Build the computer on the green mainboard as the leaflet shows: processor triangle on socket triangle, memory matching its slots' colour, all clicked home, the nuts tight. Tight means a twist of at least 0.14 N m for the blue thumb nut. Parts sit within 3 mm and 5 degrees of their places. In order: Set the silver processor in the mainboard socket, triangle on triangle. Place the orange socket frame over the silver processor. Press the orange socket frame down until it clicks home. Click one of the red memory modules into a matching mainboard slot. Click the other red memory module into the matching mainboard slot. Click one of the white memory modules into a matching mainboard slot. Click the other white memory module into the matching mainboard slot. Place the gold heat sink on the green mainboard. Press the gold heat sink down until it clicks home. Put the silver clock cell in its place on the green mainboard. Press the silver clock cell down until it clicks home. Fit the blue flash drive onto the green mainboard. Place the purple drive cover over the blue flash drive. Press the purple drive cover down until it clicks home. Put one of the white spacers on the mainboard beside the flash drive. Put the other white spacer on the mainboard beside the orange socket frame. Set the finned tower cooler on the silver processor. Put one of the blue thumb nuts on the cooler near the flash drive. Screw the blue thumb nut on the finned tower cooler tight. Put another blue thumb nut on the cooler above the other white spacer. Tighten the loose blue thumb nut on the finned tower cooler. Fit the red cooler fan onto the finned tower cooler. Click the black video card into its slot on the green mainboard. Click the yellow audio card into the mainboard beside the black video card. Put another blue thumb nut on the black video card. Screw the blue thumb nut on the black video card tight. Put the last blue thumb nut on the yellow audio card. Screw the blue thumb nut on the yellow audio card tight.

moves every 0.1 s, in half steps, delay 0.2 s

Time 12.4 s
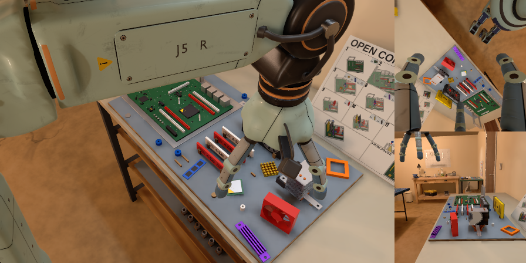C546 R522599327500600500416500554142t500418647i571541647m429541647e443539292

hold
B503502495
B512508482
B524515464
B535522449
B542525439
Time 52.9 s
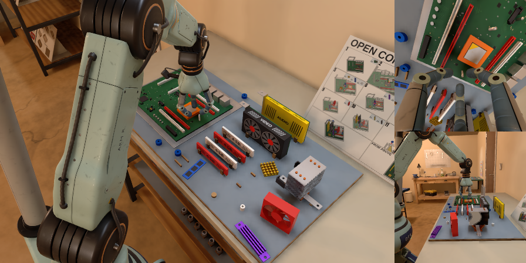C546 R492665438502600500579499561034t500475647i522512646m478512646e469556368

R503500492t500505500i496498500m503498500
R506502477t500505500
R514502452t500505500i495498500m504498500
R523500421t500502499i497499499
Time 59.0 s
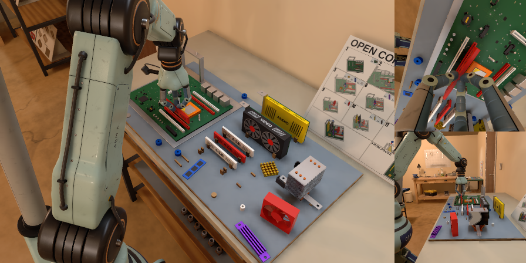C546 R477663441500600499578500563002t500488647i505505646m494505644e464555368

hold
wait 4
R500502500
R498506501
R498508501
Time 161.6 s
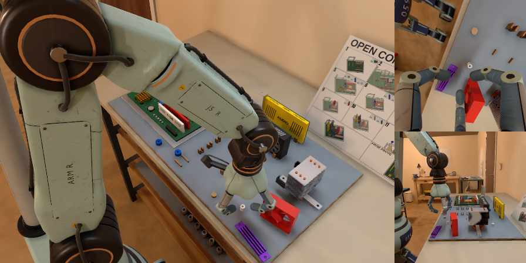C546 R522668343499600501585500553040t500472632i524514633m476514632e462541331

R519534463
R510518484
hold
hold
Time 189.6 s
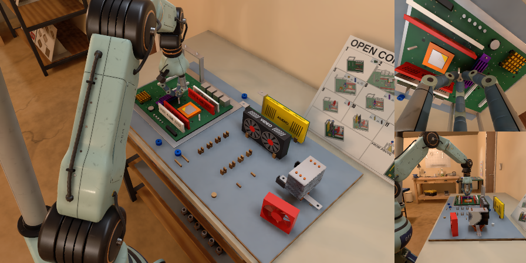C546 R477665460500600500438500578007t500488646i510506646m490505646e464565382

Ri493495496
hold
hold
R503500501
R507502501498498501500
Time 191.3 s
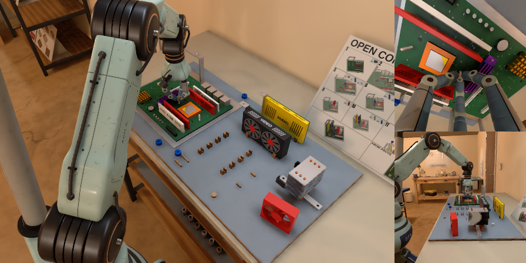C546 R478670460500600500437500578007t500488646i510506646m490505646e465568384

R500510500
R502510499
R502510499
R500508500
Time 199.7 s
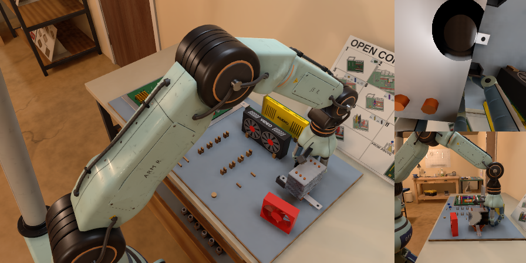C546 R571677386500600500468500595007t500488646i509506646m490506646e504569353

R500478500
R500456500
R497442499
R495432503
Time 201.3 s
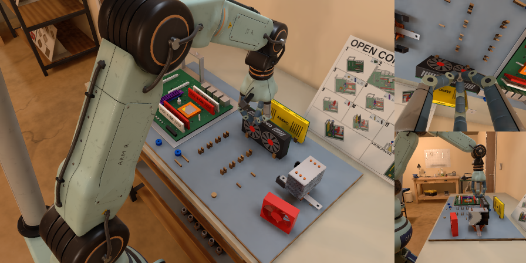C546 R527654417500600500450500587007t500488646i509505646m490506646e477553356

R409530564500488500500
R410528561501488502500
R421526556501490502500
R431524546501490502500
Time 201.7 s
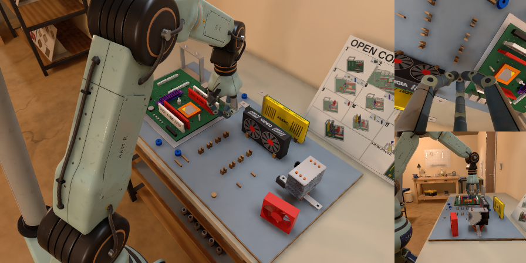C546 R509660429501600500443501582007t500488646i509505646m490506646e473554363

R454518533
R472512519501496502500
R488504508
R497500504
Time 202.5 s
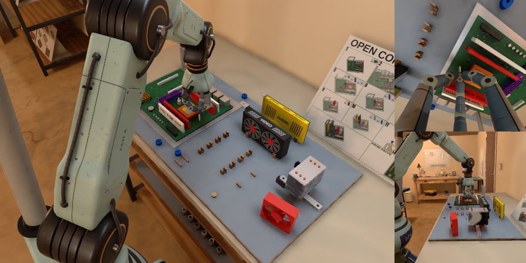C546 R495665438500600500438500578007t500488646i509505646m490506646e470557368

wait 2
R501502497
R501506497
R501508497
R500510500
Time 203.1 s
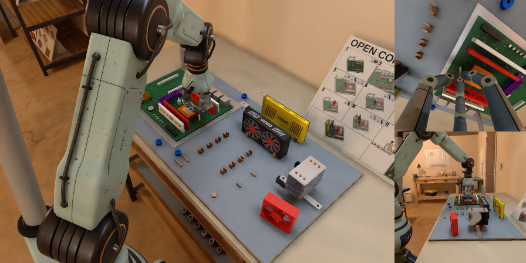C546 R495665438500600500438500578007t500488646i510505646m490506646e471557368

R500512500
R500512500
R500510500
R500510500
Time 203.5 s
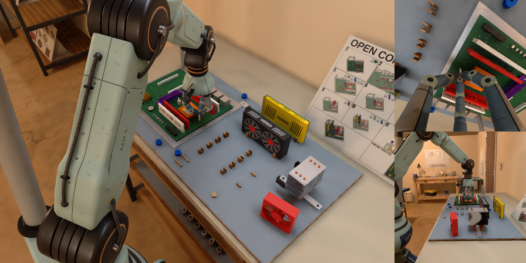C546 R495668438500600500438500578007t500488646i510505646m490506646e471558369

R500510500
R500510500
R500510500
R500510500
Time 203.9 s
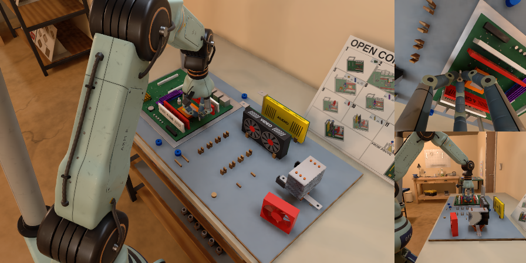C546 R495670438500600500438500578007t500488646i510505646m490506646e471558370

R500510500
R500510500
R502510499
R502508499
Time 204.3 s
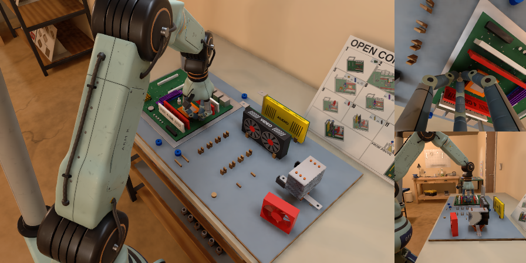C546 R495672438500600500438500578007t500488646i510505646m490506646e472559371

R500508500
R500506500i492494495
R500504500
R500504500
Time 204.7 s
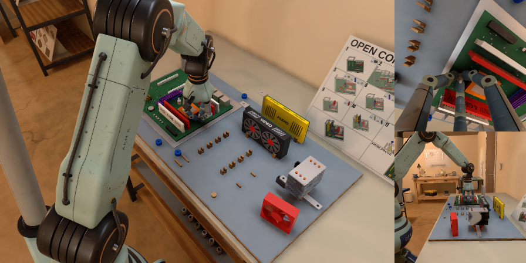C546 R495674438500600500438500578007t500488646i510505646m490506646e472560371

R500506500
hold
R500500500
hold
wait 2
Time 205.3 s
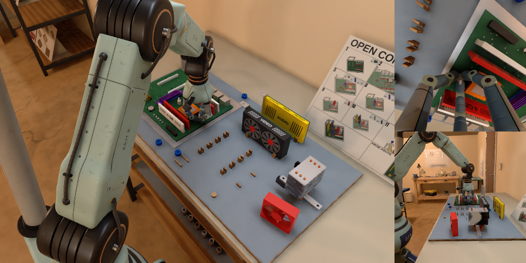C546 R495674438500600500438500578009t500487646i510506646m489506646e472560372

hold
hold
Rt500504498i495496497m504497498
Rt500501499i498499499m501499499
Rt500499500i501501500m499501500
Rt500497500i503502500m497502500
Rt500497500
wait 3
R500482500t500492500i507504500m494503500
R500466500t500477500i518510500m483510500
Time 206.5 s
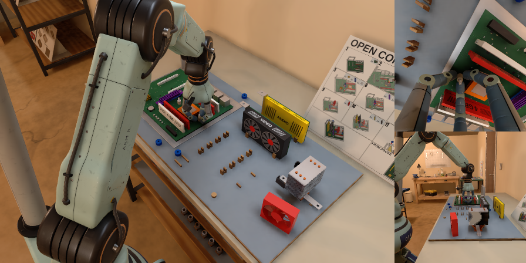C546 R495674438500600500438500578014t500484646i513507646m487508646e472560372

R502458499t500469500i527516500m474515500
R504458495i523513500m477513500
R517462480t500488500
R535466462m494504500
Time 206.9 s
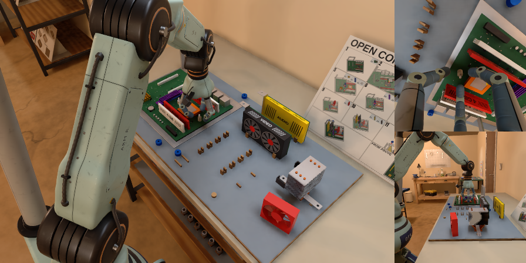C546 R496666438500600500438500578068t500455646i536520647m465520646e471557368

R556470442
R570472426
R575474419499500498500
R579476417
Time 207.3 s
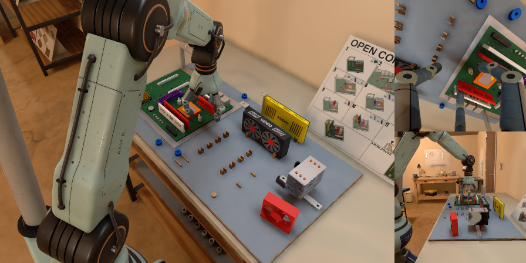C546 R507659426500600501438499578079t500452646i541523646m459524646e472552359

R577478418
R577480418
R577482418
R577484418
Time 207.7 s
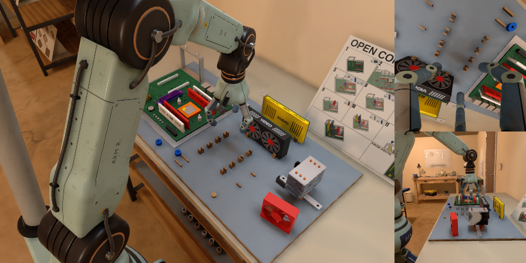C546 R522654410500600501438499578079t500452646i541523646m459524646e474549350

R579484417
R577484418
R577488418
R575492419
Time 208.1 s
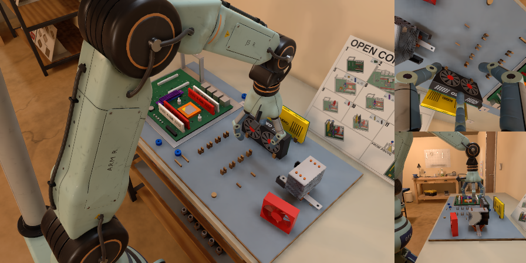C546 R539651391500600501438499578079t500452646i541523646m459524646e477548344

R568494427497502499500
R559496439
R541500457
R523502475
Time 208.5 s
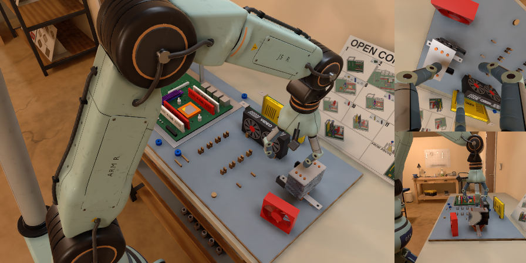C546 R556649373500600500438500579079t500452646i541523646m459524646e483550341

R511500490
hold
hold
hold
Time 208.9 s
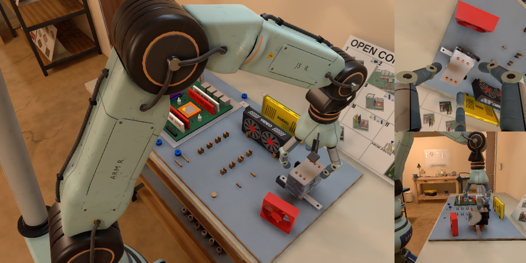C546 R559649369500600500438500579079t500452646i541523646m459524646e485551341

R500500500
hold
hold
R498514501
R499528503502498499500
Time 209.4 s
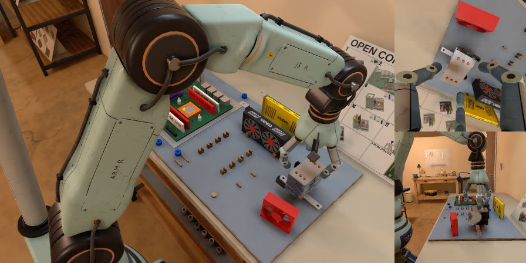C546 R559649370500600500438500579079t500452646i541523646m459524646e485551341

R499534503
R500534500500500500500
R499528498
R500518500
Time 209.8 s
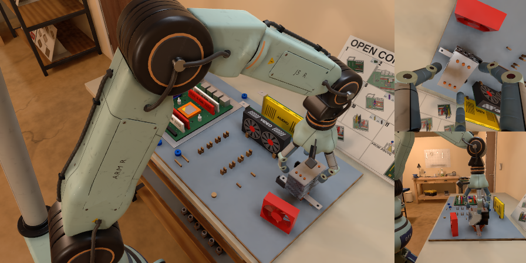C546 R559656370500600500438500578079t500452646i541523646m459524646e487552342

hold
R500502500
hold
hold
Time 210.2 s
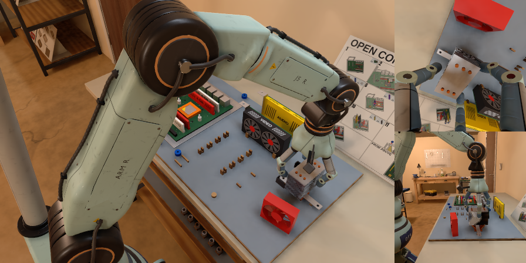C546 R559658370500600500438500578079t500452646i541523646m459524646e488553342

Rt500512500i490494500m510494500
hold
Rt500512500i490494500m510494500
Rt500501500i500499500m503497500
Rt500509498i492494498m507494498
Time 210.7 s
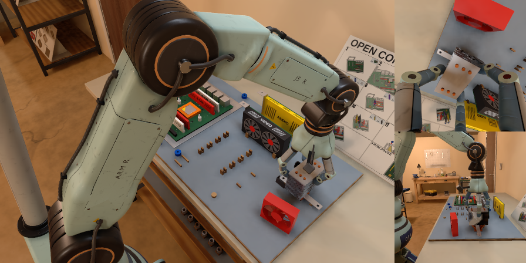C546 R559658370500600500438500578063t500460647i534520647m467521647e488553342

Rt500517495i483488494m516488494
Rt500522493i477484491m523484491
Rt500522493i482485493m518485492
Rt500526491i487484493m513483493
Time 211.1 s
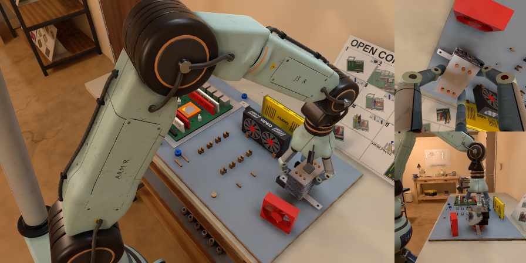C546 R559658370500600500438500578052t500461647i525519644m476519645e488553342

Rt500524493i492483495m508483495
Ri493482495m507482495
hold
Rt500525492i494481495m506481495
R500492500
R500478500i496481495m504481495
R500462500
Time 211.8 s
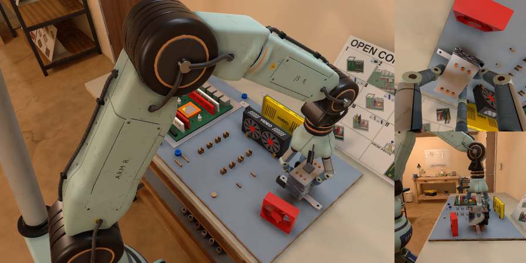C546 R559657370500600500438500578048t500460647i522517644m479518644e488553342

R500452500i497481495m503481495
R489446510
R472446530i498481496m501481496
R452452551
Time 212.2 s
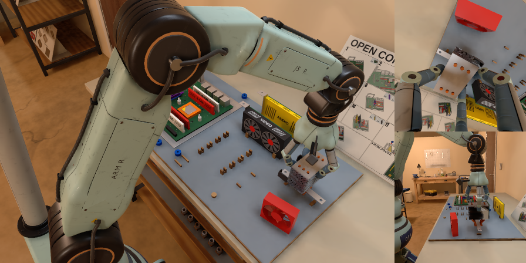C546 R557647371500600500438500578048t500459647i522516644m479516644e484550341

R433460572
R423472582
R420480586
R422488585
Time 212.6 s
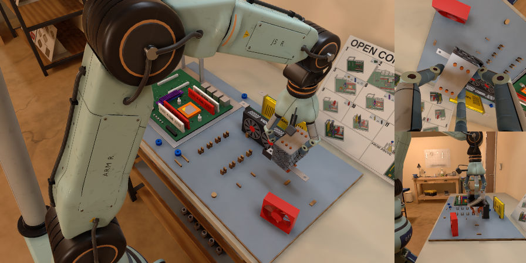C546 R543639387501600500438501578048t500458647i522516645m478516645e475547342

R420496586t500527492i486489492m515488492
R422502585
R422504585
R420506586i491487494m510486493
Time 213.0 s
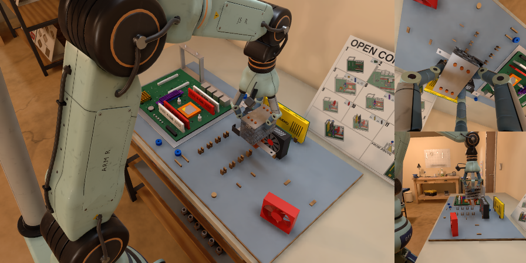C546 R525639406501600499438501578044t500460647i518518643m483518643e471546345

R419508588
R421508587
R422508585
R420510586
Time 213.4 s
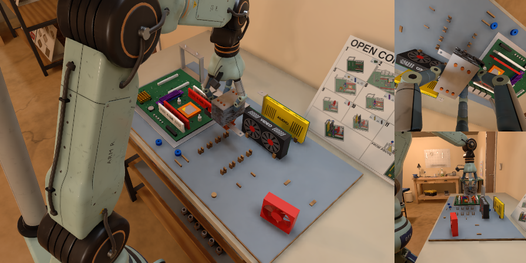C546 R508641425501600499438501578043t500460647i517518642m484518643e469548352

R420510586
R426508580
R435506571
R449506555
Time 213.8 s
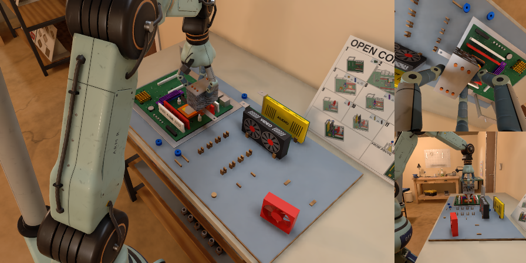C546 R491643444501600499438501578043t500460647i517518642m484518643e467553363

R466504535
R482502518
hold
R500498500501498502500
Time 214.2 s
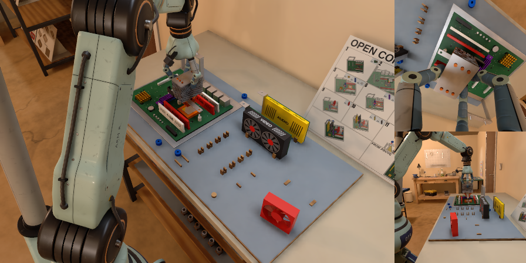C546 R485644450501600500438501578043t500460647i517518642m484518643e465556369

hold
hold
Rm507485495
hold
hold
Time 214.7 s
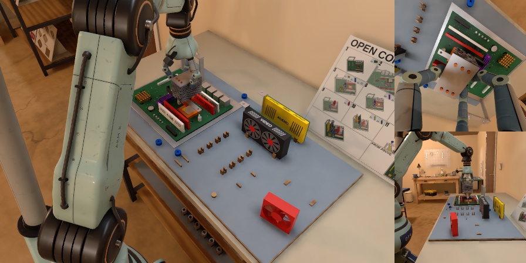C546 R485644450500600500437500578043t500460647i517518642m484518643e465556369

R501498502499502498500
R501500506495502496500
R501504506493502495500
R499508503
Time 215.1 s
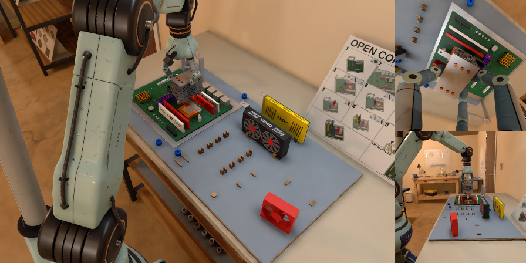C546 R485644451502600498438503579043t500460647i517518642m483518643e465557370

R500510500
R500508500
R500508500
R500508500
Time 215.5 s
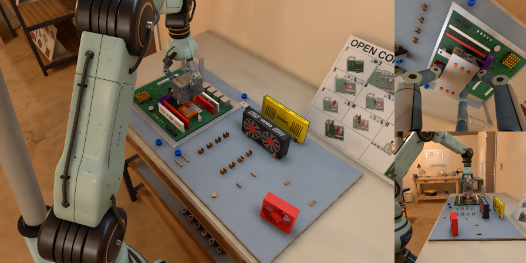C546 R485647451503600497438504579043t500460647i517518642m483518643e465558372

R500508500
R500508500
R499510498
R499510498
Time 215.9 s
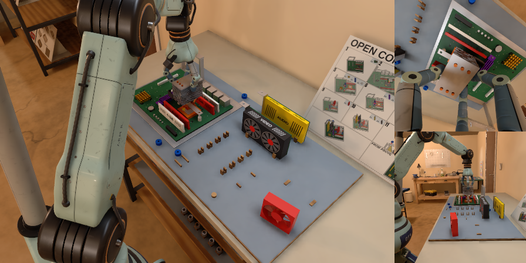C546 R485649451503600497438504579043t500460647i517518642m483518643e465558373

R500510500
R500508500i493486495m507484494
R500508500
hold
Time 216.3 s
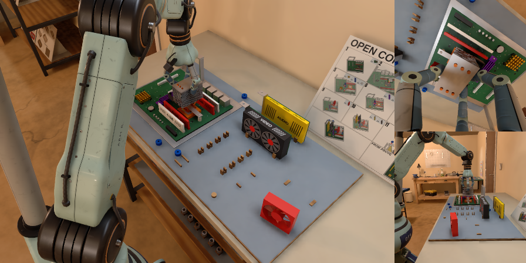C546 R485651451503600497438504579043t500460647i517518642m483518643e465559373

R500502500
R500502500
R500502500
R500502500
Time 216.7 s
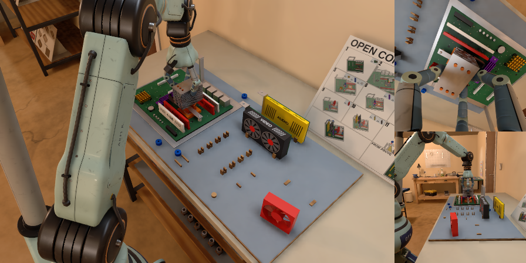C546 R485653451503600497438504579043t500460647i517517642m483517643e466559374

R499504498
hold
R500506500
hold
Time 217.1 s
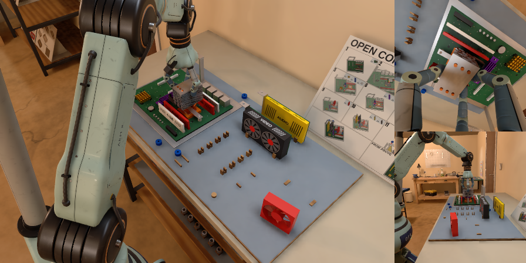C546 R485653451503600497438504579043t500460647i517517642m484517643e466559374

R500498500i494485496m506484495
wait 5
R500502500t500522494i494488496m506486496
Rt500509498i497495499m503495499
Rt500499500i501500500m499500500
Rt500497500i503501500m498501500
Rt500496500i505502500m496502500
R502500499t500492499i518506502m482506502
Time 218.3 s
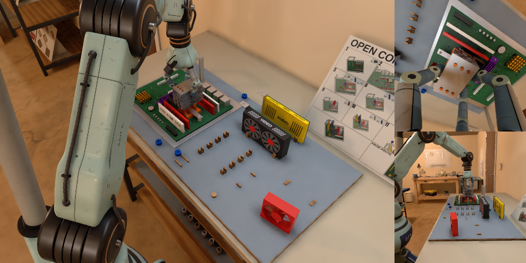C546 R485653451503600497438504579047t500457647i518519643m482519643e466559374

Ri521508503m478508503
Rt500499500i516503503m483503503
Rt500504500m492500501
hold
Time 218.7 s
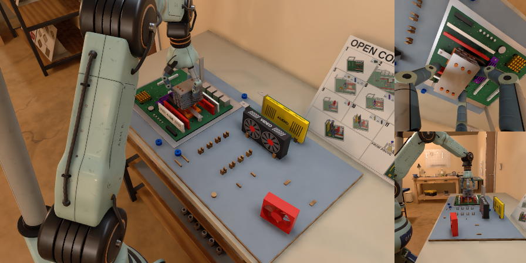C546 R485653451503600497438504579076t500450646i537525646m464525646e466559374

Rt500503500i500499500
Ri500499500
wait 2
R500498500
R500494500
R500484500
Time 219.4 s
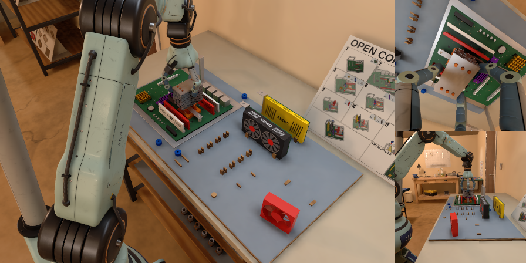C546 R485653451503600497438504579074t500455647i539523646m462523646e466559374

R500472500
R498466501
R499470498
R500482500
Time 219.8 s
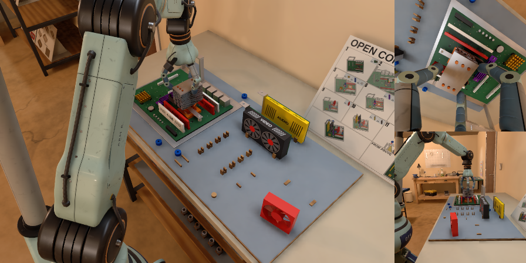C546 R485648451503600497438504579074t500455647i539523646m462523646e465558372

R500494500
hold
R500500500
Rt500504500i497498500m502498500
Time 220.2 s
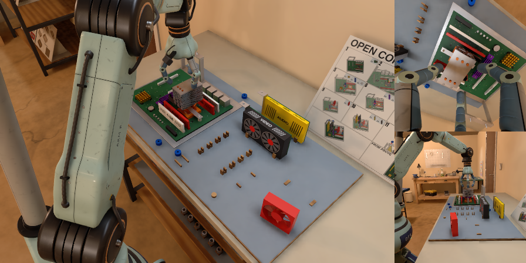C546 R485645451503600497438504579074t500455647i539523646m462523646e465558372

R494494492502494495500t500512500i490494500m510493500
R486488482502484490500t500512500i490494500
R473486464500470482500t500512500i490494500m510494500
R460488448500458473500t500511500i490494500m510494500
R456498439497452468500t500505500i491495500m509495500
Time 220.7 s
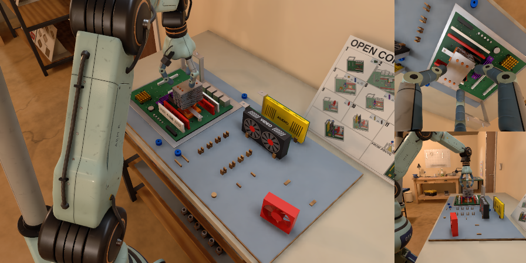C546 R482643447511599498429509570051t500468647i529517647m471517646e462553366

R455512438493450465500t500505500i496497500m504498500
R453532439491450464500t500503499i498499499
R453552439488452463500t500510497i490494496m509495496
R453568439484454463500t500503499i497498499m503498499
